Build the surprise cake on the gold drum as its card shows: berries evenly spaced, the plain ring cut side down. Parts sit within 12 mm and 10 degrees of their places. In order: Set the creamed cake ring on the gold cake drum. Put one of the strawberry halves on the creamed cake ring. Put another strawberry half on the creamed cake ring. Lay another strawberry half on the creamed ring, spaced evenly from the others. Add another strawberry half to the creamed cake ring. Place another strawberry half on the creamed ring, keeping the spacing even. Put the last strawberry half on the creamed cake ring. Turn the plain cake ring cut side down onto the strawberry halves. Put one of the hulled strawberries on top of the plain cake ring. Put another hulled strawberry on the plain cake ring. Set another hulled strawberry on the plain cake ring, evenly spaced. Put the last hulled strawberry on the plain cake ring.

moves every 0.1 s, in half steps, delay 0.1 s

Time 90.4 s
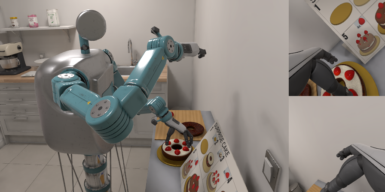C521 R539547468505549587598480506089t515495624i521598626m504600625e475566372 L537656487499600494402501522083t515502624i521404627m504401625e476630557

R501574506516494477500t500512500i500489500m500488500 L526504601496516499500t500494500m500505500
R501578506516494475500t500512500i500489500m500488500 L526502605496518499500i500505500m500505500
R502580507516494475500t500504500i500499500m500499500 L527502606496518499500t500492500m500501500
R502582509516494475500t501515499i500492499m500496499 L529502606496516499500t500499500i500501500m500502500
R502582507516494475500t500503500i500496500m500496500 L529502606494516499500i500501500m500502500
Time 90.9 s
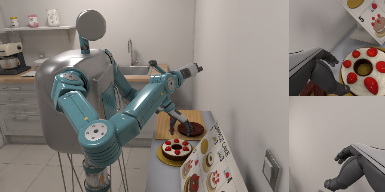C521 R540565470509536593592461507060t515509624i521584626m504585625e469579371 L543657511499600491406503535066t515493624i521412625m504411625e474627578

R504580507516494475500t500502500m500495500 L527504606494518499500
R505578505516496475500t500504500i500496500m500498500 L527504606496518499500
R503580505517494473500t500499500i500501500m500499500 L527504606496518499500
R502582507516492475500i500501500m500499500 L526502601496516499500
R502580509516492475500 L526502595496514499500
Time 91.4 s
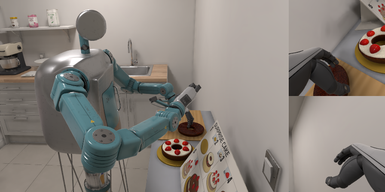C521 R541586471511520597580440503048t516516624i521578625m504581625e469584372 L550658539499599487413506550065t515493624i521413625m504413625e471615600

R502574509516494477500 L521500575496512499500
R502566507515496479500 L514500553498510500500
R501552504510496484500 L505502528
R501536504507498489500 L502502509
R501518502504500493500 L500500500
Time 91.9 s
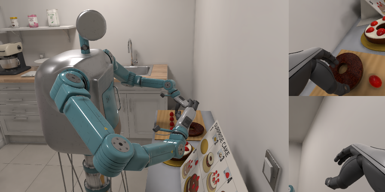C521 R541604473508505600566425498052t515514624i521580625m504580625e475596382 L554658557499599485419508558065t515493624i521413625m504413625e471608607

hold
R500500498500500500500
hold
hold
L499520498
